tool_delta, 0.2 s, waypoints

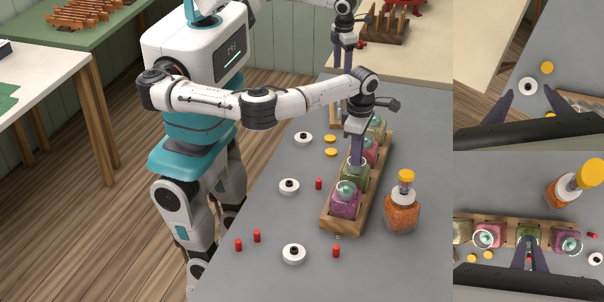R 287 976 1199, 0 100 0, -45 0 -89, 13. L 353 1036 1815, 0 100 0, 22 0 -97, 82. Base. Camera 1096, -5 61 79, 100 8 0

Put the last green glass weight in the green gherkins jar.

R500500500500500500487 L501500508 B500500500
